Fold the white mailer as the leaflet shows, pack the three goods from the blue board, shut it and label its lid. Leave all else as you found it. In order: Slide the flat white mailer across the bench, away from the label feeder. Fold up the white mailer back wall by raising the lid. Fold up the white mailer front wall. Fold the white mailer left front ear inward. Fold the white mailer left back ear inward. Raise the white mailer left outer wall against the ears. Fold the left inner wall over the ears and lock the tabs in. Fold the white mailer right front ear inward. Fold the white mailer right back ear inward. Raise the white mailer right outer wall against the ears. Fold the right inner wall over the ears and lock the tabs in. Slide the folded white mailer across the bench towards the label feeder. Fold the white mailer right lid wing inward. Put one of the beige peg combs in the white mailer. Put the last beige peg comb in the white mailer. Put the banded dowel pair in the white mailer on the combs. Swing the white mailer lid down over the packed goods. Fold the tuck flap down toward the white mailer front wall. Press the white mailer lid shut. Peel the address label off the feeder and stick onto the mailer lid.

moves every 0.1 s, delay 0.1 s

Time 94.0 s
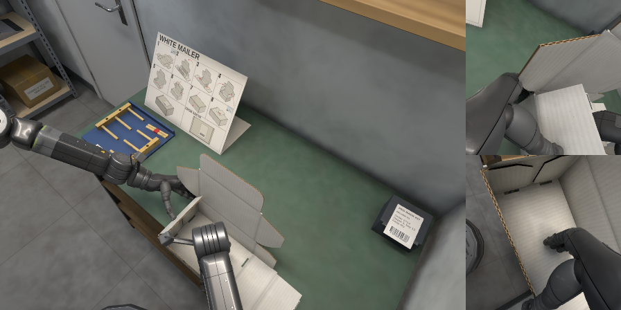C553 R486704303492588452507548587096t515491623i521605625m504607625r488607622l472604602e506654229 L470692343560540431439467428096t514508623i521393624m504393625r487391621l472397603e358628362

L504508492518493502500i500502501m500502500
L504509494519497503500
L504509496519500506500t498498500r500500501
L503509498515498507500t496499500i499503501r500499500
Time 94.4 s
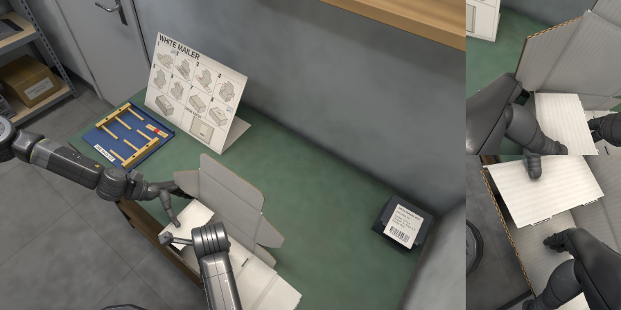C553 R485704303492588453508548587096t515491622i521605625m504606625r488607622l472604602e506654229 L470694342565555448447483417096t520509623i522393624m504394625r487394621l472397603e354640364

L502508501508493506500m500499500r500499500
L500507503502488505500t494497500i498503501
L497507504499485504500t493496500
L495506503498484503500t492495500
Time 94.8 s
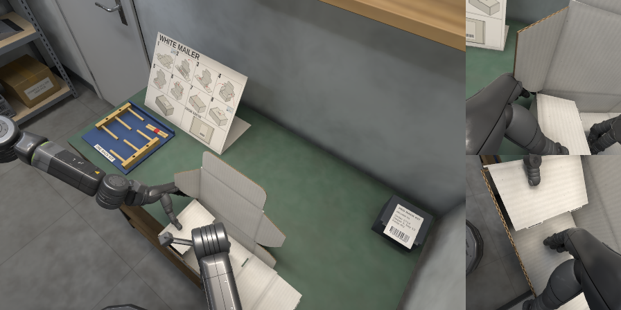C553 R485704303492588453508548588096t515492622i521605625m504607625r488607622l472604602e506654229 L470696342564565460455489411096t520512623i522395624m504394625r487393621l472397603e358639363

Rt499502501 L493505502498484502500t492497500i500499500
L493505501499487502500t491497500i501498499
Rm503516497
Lt491497500
